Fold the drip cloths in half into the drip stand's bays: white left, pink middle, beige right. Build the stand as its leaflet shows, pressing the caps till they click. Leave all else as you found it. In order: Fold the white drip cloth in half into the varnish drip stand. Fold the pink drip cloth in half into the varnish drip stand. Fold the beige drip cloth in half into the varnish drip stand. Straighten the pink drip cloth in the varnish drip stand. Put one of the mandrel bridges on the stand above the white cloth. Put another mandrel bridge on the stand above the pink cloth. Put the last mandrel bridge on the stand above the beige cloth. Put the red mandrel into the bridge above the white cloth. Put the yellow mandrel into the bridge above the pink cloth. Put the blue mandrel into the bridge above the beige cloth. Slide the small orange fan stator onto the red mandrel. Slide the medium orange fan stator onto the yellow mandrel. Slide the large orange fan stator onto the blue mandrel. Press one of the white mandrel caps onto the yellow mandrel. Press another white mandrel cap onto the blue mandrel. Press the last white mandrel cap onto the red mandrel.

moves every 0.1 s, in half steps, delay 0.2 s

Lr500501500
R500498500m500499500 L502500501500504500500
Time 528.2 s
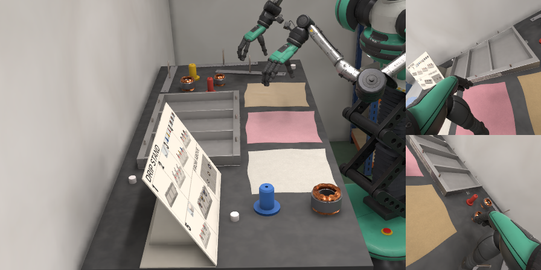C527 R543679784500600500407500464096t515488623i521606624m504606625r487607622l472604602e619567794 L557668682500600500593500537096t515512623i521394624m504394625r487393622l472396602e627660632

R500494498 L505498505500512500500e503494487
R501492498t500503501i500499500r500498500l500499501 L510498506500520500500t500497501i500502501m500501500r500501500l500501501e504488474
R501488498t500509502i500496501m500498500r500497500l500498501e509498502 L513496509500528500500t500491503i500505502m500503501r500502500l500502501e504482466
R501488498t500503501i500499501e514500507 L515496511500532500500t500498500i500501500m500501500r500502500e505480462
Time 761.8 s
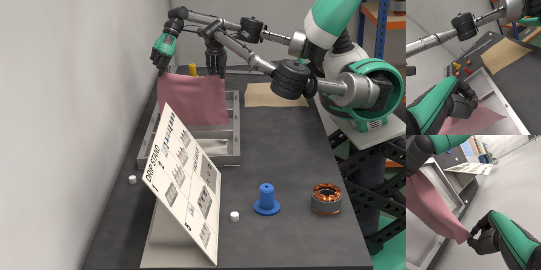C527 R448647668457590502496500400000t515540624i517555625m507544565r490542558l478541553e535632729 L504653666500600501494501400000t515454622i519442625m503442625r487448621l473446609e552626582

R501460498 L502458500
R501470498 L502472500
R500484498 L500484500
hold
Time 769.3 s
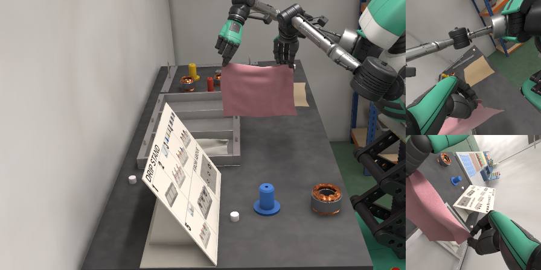C527 R509637645457590502495500400000t515540624i517555625m507544565r490542558l478541553e581628722 L564642643500600500495500400000t515454622i519442625m503442625r487448621l473446609e605623555

R536502472 L536504470
R536506472 L536506472
R534510473 L534508473
R534512473 L534510473
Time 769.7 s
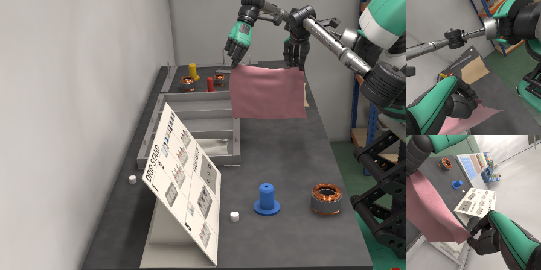C527 R516637639457590502495500400000t515540624i517555625m507544565r490542558l478541553e582627723 L572643637500600500495500400000t515454622i519442625m503442625r487448621l473446609e609625547

R532516473 L534514473
R532518473 L532516473e527508468
R531520476 L531520476e527508470
R528524478 L528524478
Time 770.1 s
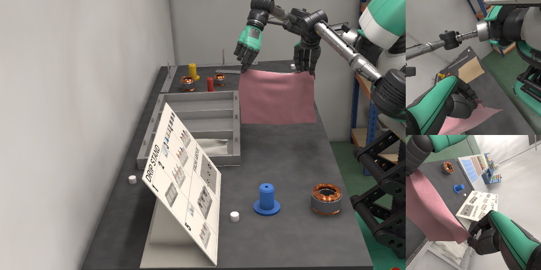C527 R523640634457590502495500400000t515540624i517555625m507544565r490542558l478541553e582627724 L579646631500600500495500400000t515454622i519442625m503442625r487448621l473446609e615628539

R519534485e502504508 L519532485
R510538491 L510536491
R506542499 L505542497
R503544503 L500544502
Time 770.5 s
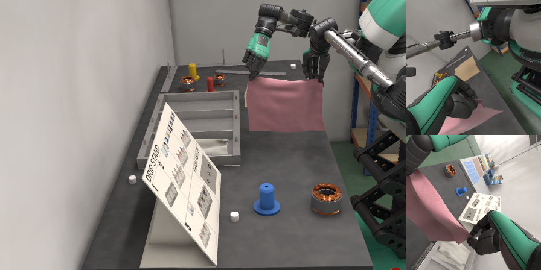C527 R528647629457590503495501400000t515540624i517555625m507544565r490542558l478541553e582628725 L584652627500600500495500400000t515454622i519442625m503442625r487448621l473446609e619631534

R501544506 L500544506
R501544510 L501544510e500508498
R501540518 L503540518
R503532528 L503534526
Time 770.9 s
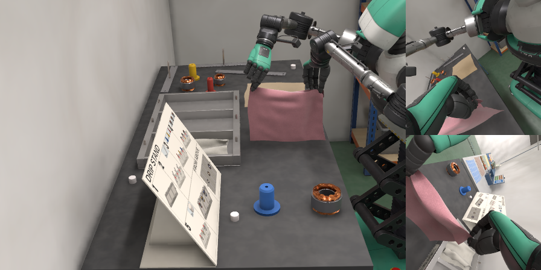C527 R529655630457590502495500400000t515540624i517555625m507544565r490542558l478541553e582632727 L584660627500600500495500400000t515454622i519442625m503442625r487448621l473446609e619634533

R503530534 L503530534
R503526536 L501526537
R503526536 L503526536
R503526536 L505526536
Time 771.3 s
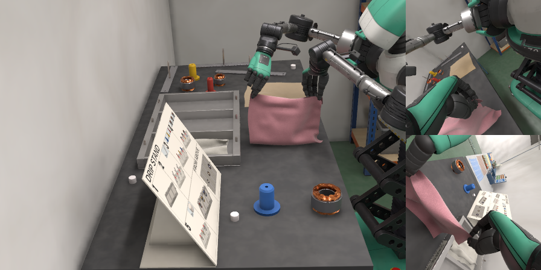C527 R529664636457590502495500400000t515540624i517555625m507544565r490542558l478541553e585637735 L585669633500600499495499400000t515454622i519442625m503442625r487448621l473446609e615635536

R503528534 L503528534
R502530532 L502530532
R502530532e517508527 L502530532e484498519
R502530532 L503530534
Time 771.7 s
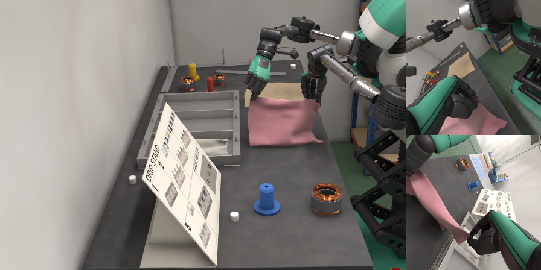C527 R530669643457590502495500400000t515540624i517555625m507544565r490542558l478541553e587640740 L585674640500600499494499400000t515454622i519442625m503442625r487448621l473446609e611636539

R504528532 L503530534
R504530532 L502530532
R502528532 L502530532
R502530532 L502530532
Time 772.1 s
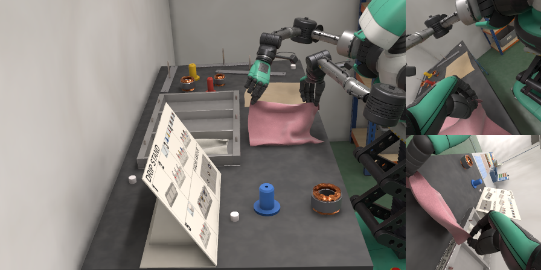C527 R530675650458591502495500400000t515540624i517555625m507544565r490542558l478541553e591642746 L586681648500600499494499400000t515454622i519442625m503442625r487448621l473446609e607636544

R502530532 L502530532
R502530532 L504530532
R503530534 L505530534e484500525
R505530534 L502528532
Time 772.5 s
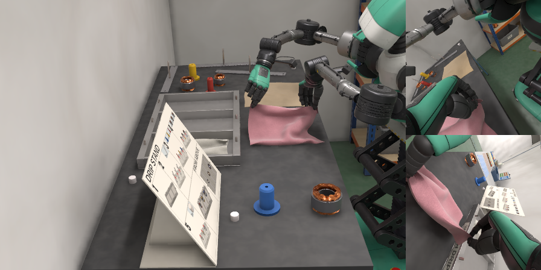C527 R531683658458591502495500400000t515540624i517555625m507544565r490542558l478541553e596647752 L586688656500600500494500400000t515454622i519442625m503442625r487448621l473446609e602638551

R505528534 L502526532
R502528532 L502528532
R502530532 L502528531
R503530534 L502526531
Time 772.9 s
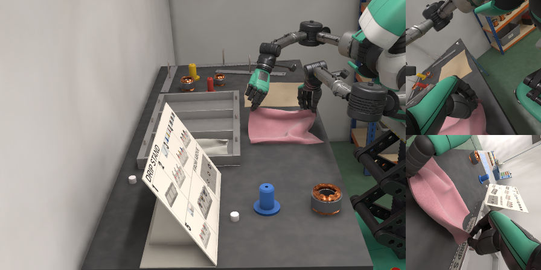C527 R531688664458591502495500400000t515540624i517555625m507544565r490542558l478541553e600649755 L587694662500600500494500400000t515454622i519442625m503442625r487448621l473446609e599639556

R503530534 L504526530
R503530534 L504524530
R505528534 L503522528e490500525
R505526534 L502518524
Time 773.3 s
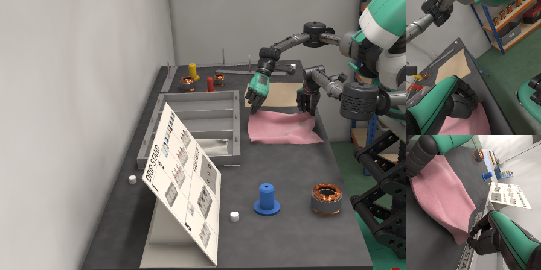C527 R532696673458591502496500400000t515540624i517555625m507544565r490542558l478541553e606652760 L587700669500600500494500400000t515454622i519442625m503442625r487448621l473446609e595641564

R505526536502500500500 L502512522
R505526536 L501510520
R503520528 L500506515
R502514522 L501502510
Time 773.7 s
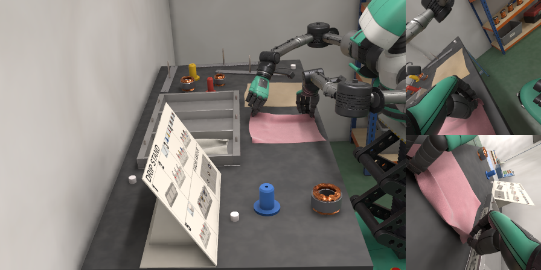C527 R533701679458591502496500400000t515540624i517555625m507544565r490542558l478541553e610653762 L588704674500600500494500400000t515454622i519442625m503442625r487448621l473446609e593641568

R501508512
hold
hold
hold
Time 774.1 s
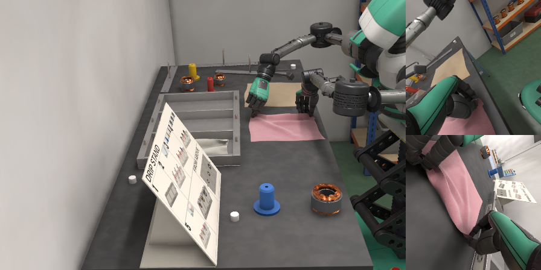C527 R533705684458591502496500400000t515540624i516555625m507544565r490542558l478541553e613653764 L588705677500600500494500400000t515454622i519442625m503442625r487448621l473446609e593642570

R500494500 L502498500
R500490498 L501494498
R501486498 L500492498
R501484496 L500490498
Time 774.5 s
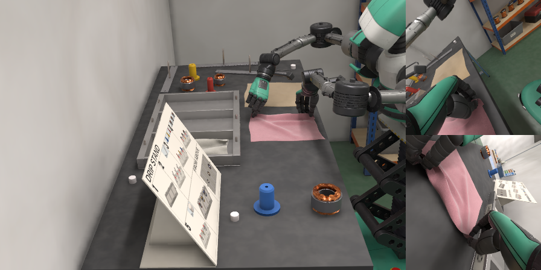C527 R533704684458591502496501400000t515540624i516555625m507544565r490542558l478541553e613653764 L588704676500600500494500400000t515454622i519442625m503442625r487448621l473446609e593642570

R499482496 L501490496
R499480496 L501490496
R501482496 L501490496
R500482494500502500500 L501488496
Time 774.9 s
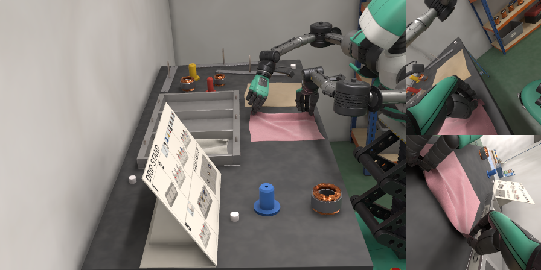C527 R533701683458591502496501400000t515540624i516555625m507544565r490542558l478541553e613653764 L588702676500600500494500400000t515454622i519442625m503442625r487448621l473446609e593641569

R500482494 L499490494
R500482492 L499492494
R499484490e493490496 L500494492
R499488488 L500494492
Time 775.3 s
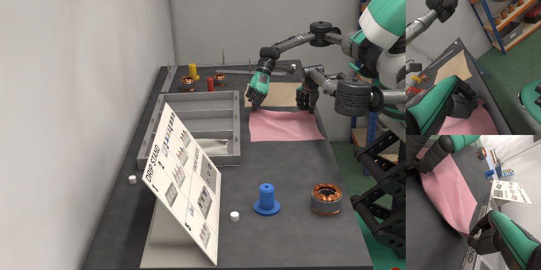C527 R533697682458591503495501400000t515540624i516555625m507544565r490542558l478541553e612652763 L587700675500600500494500400000t515454622i519442625m503442625r487448621l473446609e594641568

R498494486 L499496490
R500500484 L499502490
R498506486500500502500 L499506490
R499512488 L500508492
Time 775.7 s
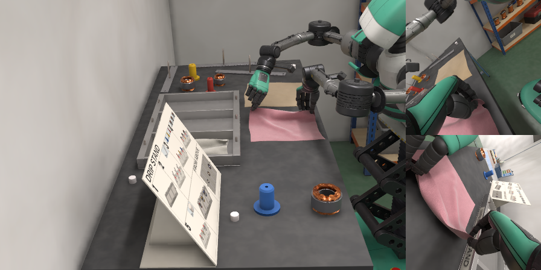C527 R533695679458591503495501400000t515540624i516555625m507544565r490542558l478541553e610651763 L587700673500600500494500400000t515454622i519442625m503442625r487448621l473446609e594640566

R501512487 L500508492
R500508485 L499508490
R500506484 L501506487
R499506482 L500504485
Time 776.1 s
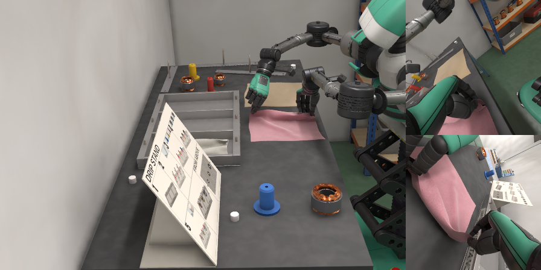C527 R532697676457590503495501400000t515540624i516555625m507544565r490542558l478541553e608651761 L587702671500600500494500400000t515454622i519442625m503442625r487448621l473446609e595642564

R499504482 L498504486
R498506484 L499504488e504496491
R499508488 L499506490
R499512488 L500508492
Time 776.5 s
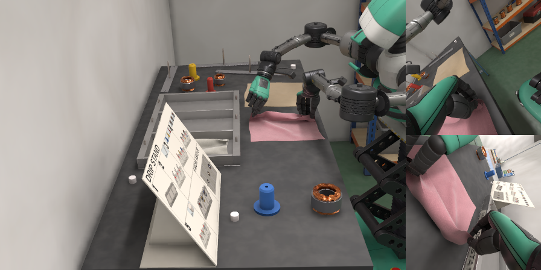C527 R532699672457590503495501400000t515540624i516555625m507544565r490542558l478541553e606652759 L587702668500600500494500400000t514454622i519442625m503443625r487448621l473446609e596642562

R499514490498500500500 L500508494
R498516492 L501508496
R499516494 L501508496l500501500
R499514496e498496499 L500506498
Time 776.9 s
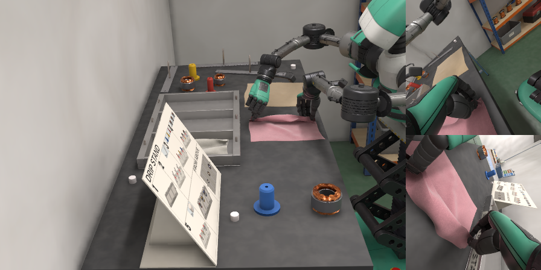C527 R532702670457590503495500400000t515540624i516555625m507544565r490542558l478541553e604653758 L587704666500600500494500400000t514453621i519443625m503442625r487448621l473446609e596642560

R499512496 L500504498
R500508498
hold
hold
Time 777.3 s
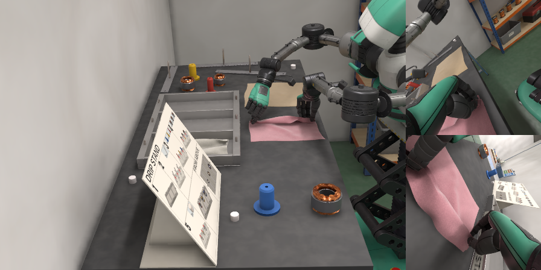C527 R531704669457590502495500400000t515540624i516555625m507544565r490542558l478541553e603652758 L587705666500600500494500400000t514453621i519443625m503442625r487448621l473447609e596642560

hold
R501500504 L500502502
R502500510 L502500508
R502500516501500498500 L501500512
R501500520 L502498516498500500500
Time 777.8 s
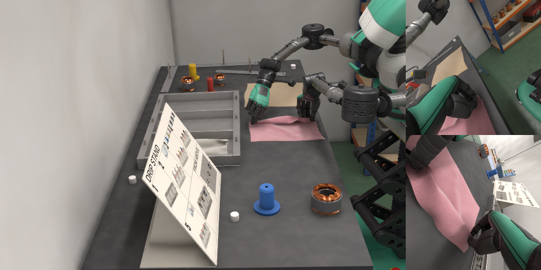C527 R532705670457590503495500400000t515540624i516555625m507544565r490542558l478541553e604653758 L587705666500600500494500400000t514453621i519443625m503442625r487448621l473447609e596642561

R502502522 L502498516
R502502522 L502498516
R503500520 L502500516
R502500522 L502500516
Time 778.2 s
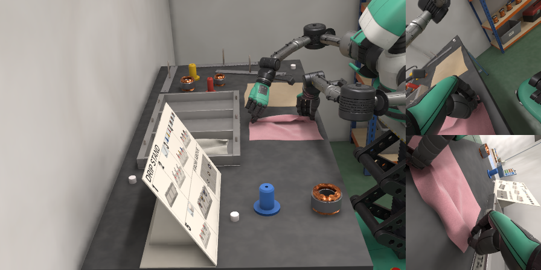C527 R532705674458591503495501400000t515540624i516555625m507544565r490542558l478541553e606653760 L587705669500600499494499400000t514453621i519443625m503442625r487448621l473447609e595642563

R502502522 L502500514
R502502522 L502500514
R502500522 L502502514
R501502520 L502502514
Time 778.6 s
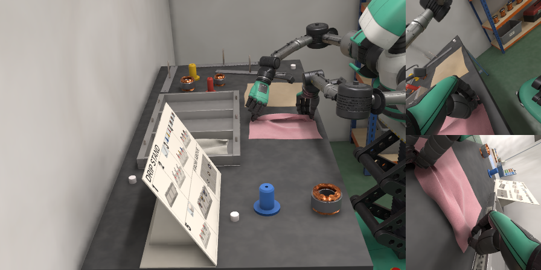C527 R532705678458591503495501400000t515540624i516555625m507544565r490542558l478541553e609653762 L587705672500600499494499400000t514453621i519443625m503442625r487448621l473447609e594642566

R501502520 L502502514
R501500520 L502502514
R501502518t500506499i501494498 L502502510
R500502515t500505499 L502502508
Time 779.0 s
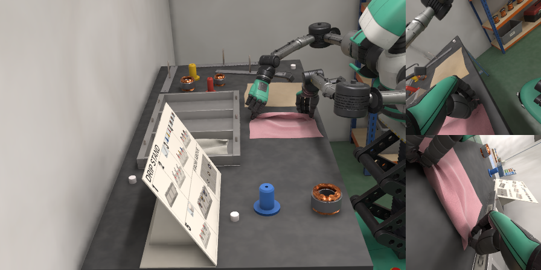C527 R532705683458591503495501400000t515540624i516555625m507544565r490542558l478541553e613653764 L588705675500600499494499400000t514453621i519443625m503442625r487448621l473447609e593642570

hold
Rt500507498i501493498
Rt500508497i501491497m500501499r500500499l500501499
Rt501510496i502489496
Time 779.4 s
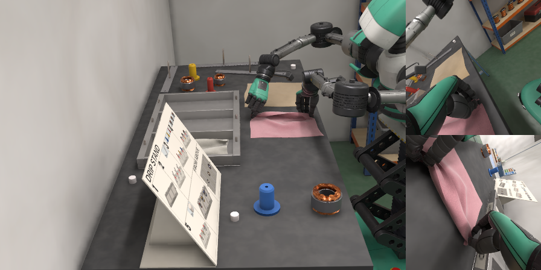C527 R533706685458591503495501400000t515541624i516556625m507544565r490542558l478541553e614653764 L588705677500600499494499400000t514453621i519443625m503442625r487448621l473447609e592642571

Rt501511496i502488495m500501498r500501498
Rt501513495i502486494
R500496498i502486495l501500499 L500498498
R499490496t501511496i502488496 L501494496
R500482492t500506498i501493498 L500488494e504488491
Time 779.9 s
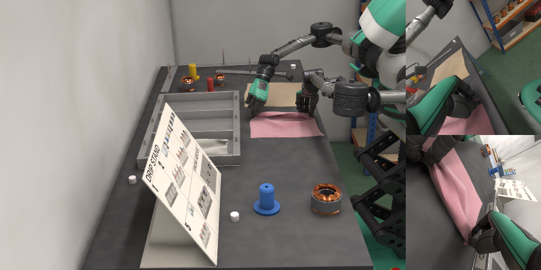C527 R533706685458591503495501400000t515541624i516555625m507545563r490543556l478542552e614653764 L588705677500600499494499400000t514453621i519443625m503442625r487448621l473447609e592642571

R499476490t500505498i501494498m500499501r500500501l500500501 L500484492
R501476487500498500500 L500484492502502500500
R499476488m500499502r500499501 L499482490
R499476488r500499501 L498482490
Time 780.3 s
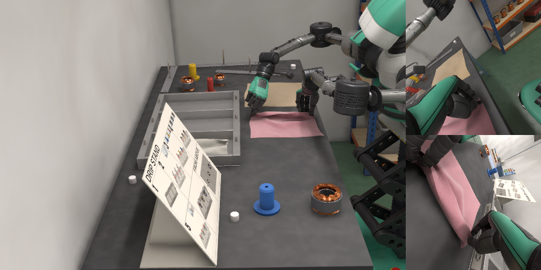C527 R532702684458591503495501400000t515541624i516555625m507545563r490543556l478542551e612653764 L588703675500600499494499400000t514453621i519443625m503442625r487448621l473447609e593641569

R499476488l501499501 L498482492
R501476487499500502500 L500484492
R499476490 L500484492
R500480492 L500486492
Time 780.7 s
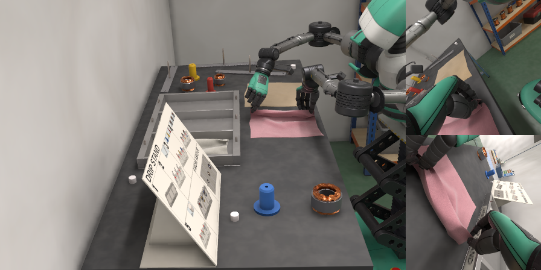C527 R532697681458591502495501400000t515540624i516555625m507544565r490542558l478541552e611652763 L587699673500600500494500400000t514453621i519443625m503442625r487448621l473447609e594640566

R500486494 L499490494
R499492496
L500498500
hold
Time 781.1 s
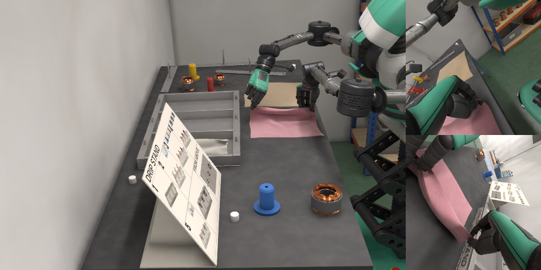C527 R532693679457590502495500400000t515541624i516555625m507544565r490542558l479541553e610651762 L587697672500600500494500400000t514453621i519443625m503442625r487448621l473447609e595640565

hold
R502500500
hold
hold
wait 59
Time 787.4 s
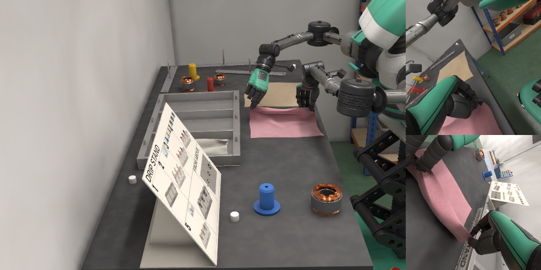C527 R532693679457590502495500400000t515541624i516555625m507544565r490542558l479541553e610651762 L587696672500600500494500400000t514453621i519443625m503442625r487448621l473447609e595640565

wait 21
R500498498 L502498500
R500492494 L501494496
R500484485 L499486490
R500476477e482486488 L500478484
R499470471 L500472477
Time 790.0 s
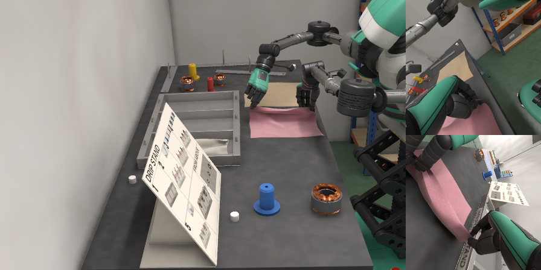C527 R532693679457590502495500400000t515541624i516555625m507544565r490542558l479541553e610651762 L587696672500600500494500400000t514453621i519443625m503442625r487448621l473447609e595639565

R498466469 L500470475
R498468468 L500470475e513484478
R498468468 L500470475
R500468467 L499470473
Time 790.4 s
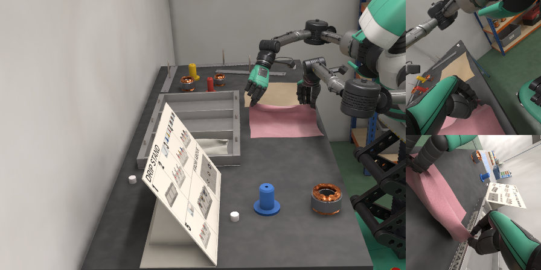C527 R532686672457590502495500400000t515541624i516555625m507544565r490542558l479541553e604648759 L587690667500600500494500400000t514453621i519443625m503442625r487448621l473447609e597637559

R499468465500500498500 L499470471
R499468465 L499472471
R497470466 L499472471
R497472466 L499472471
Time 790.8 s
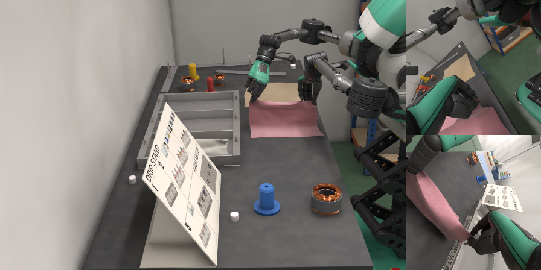C527 R531680666458591502495500400000t515541624i516555625m507544565r490542558l479541553e600646755 L587684662500600500494500400000t514453621i519443625m503442625r487448621l473447609e600636555

R499470465 L499472471
R499470465 L498472469500498500500
R499472465 L498472468
R497472466e481476474 L500474467
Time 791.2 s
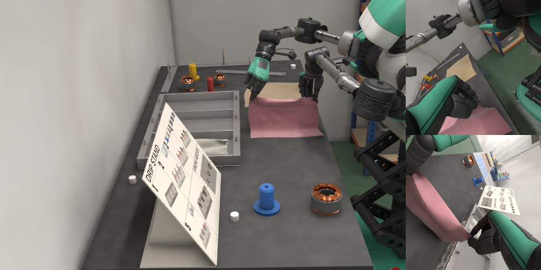C527 R531674658458591502495500400000t515541624i516555625m507544565r490542558l479541553e595644750 L586679655500600500494500400000t514453621i519443625m503442625r487448621l473447609e603635550

R497472464e481478474 L499474465e521494476
R499472463 L499474463e521492478
R499474463 L497474464e520494480
R499472463 L497474466
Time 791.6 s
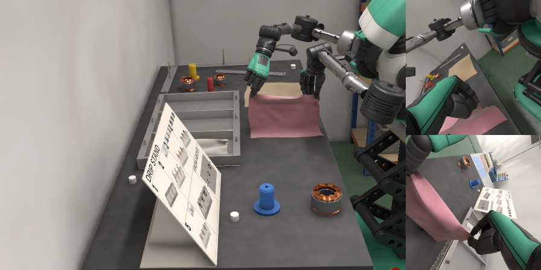C527 R530667650458591502495500400000t515541624i516555625m507544565r490542558l479541553e590639743 L586672647500600500495500400000t514453621i519443625m503442625r487448621l473447609e608634543

R499474463 L499476463
R496474462 L498476461
R498476461 L498476461
R498476461 L498476461
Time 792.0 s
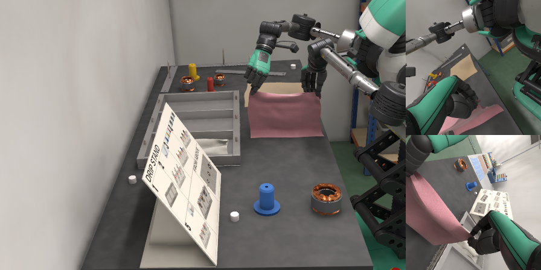C527 R530662643458591503495501400000t515541624i516555625m507544565r490542558l479541553e587636738 L585667640500600500495500400000t514453621i519443625m503442625r487448621l473447609e612634540

R499476463 L498476461
R499478465 L497478464
R500488475 L499488473
R499498490 L499500490
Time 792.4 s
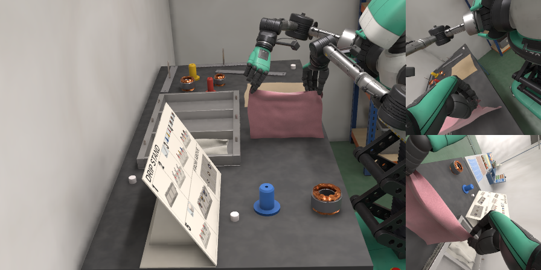C527 R529657633458591503495501400000t515541624i516555625m507544565r490542558l479541553e583633729 L585662631500600500495500400000t514453621i519443625m503442625r487448621l473447609e617635534

R501512510 L501512512e495496505
R501524529 L501522529e487492514
R501528537e513514534 L503528534
R502526539e515512533 L503526536
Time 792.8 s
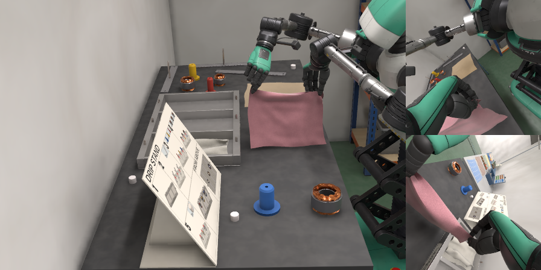C527 R529657632458591503495501400000t515541624i516555625m507544565r490542558l479541553e583633729 L584662629500600500495500400000t514453621i519443625m503442625r487448621l473447609e618635534

R504522538e517512535 L503524536500500500500
R506524538e516512531 L503524536
R504526538 L503524536
R501526537 L503524536
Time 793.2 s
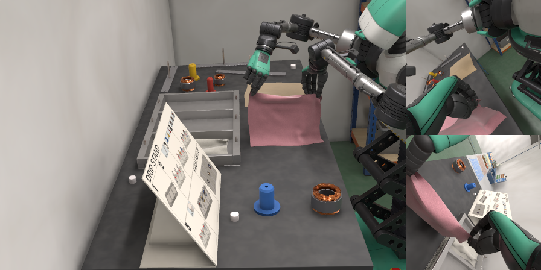C527 R529663640458591502495500400000t515541624i516555625m507544565r490542558l479541553e586636736 L585668637500600500495500400000t514453621i519443625m503442625r487448621l473447609e614635538

R503526536 L503526536
R503526536 L503528534
R503526536 L503528534
R503528534 L503528534
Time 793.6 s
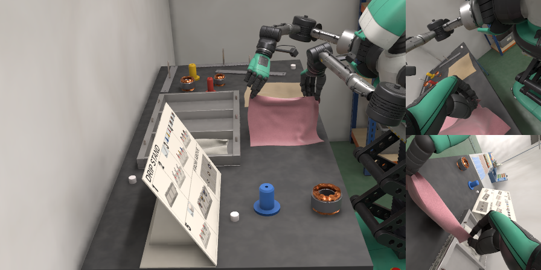C527 R530668648458591502495500400000t515541624i516555625m507544565r490542558l479541553e590639743 L586673645501600499495499400000t514453621i519443625m503442625r487448621l473447609e609635543

R503528534 L502528532
R502528532 L502528532
R502530532 L502528532
R505530534 L504530530
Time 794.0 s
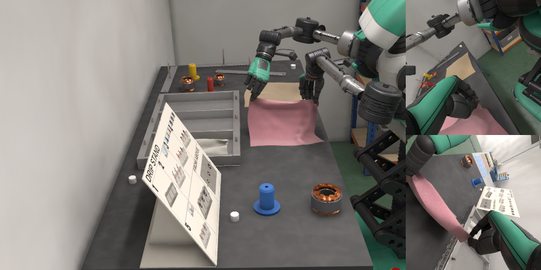C527 R530674655458591502495500400000t515541624i516555625m507544565r490542558l479541553e594643749 L586680652500600499494499400000t514453621i519443625m503442625r487448621l473447609e604636548

R504530532 L504530530e486500524
R504532530 L504532530e486500524
R502532531 L501532529
R502534531 L501532527
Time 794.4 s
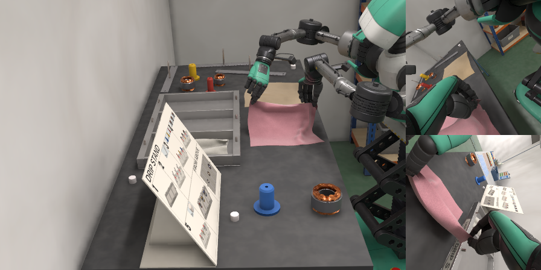C527 R531681662458591502495500400000t515541624i516555625m507544565r490542558l479541553e598646754 L587686659501600500494500400000t514453621i519443625m503442625r487448621l473447609e601637553

R502532531 L501532527
R504534530 L503532526
R503532528 L502532524
R503534526e520502513 L502534524
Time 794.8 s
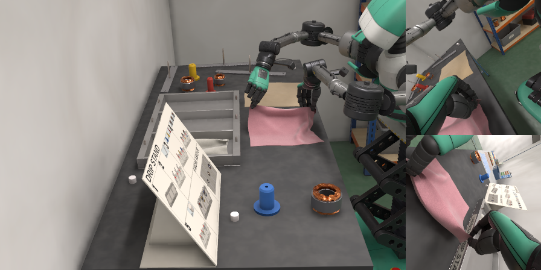C527 R531689670458591502495500400000t515541624i516555625m507544565r490542558l479541553e604650759 L587694666501600500494500400000t514453621i519443625m503442625r487448621l473447609e597640560

R501536527 L503532520
R503536526 L503528518
R503538526 L502524514
R502536522 L501518510
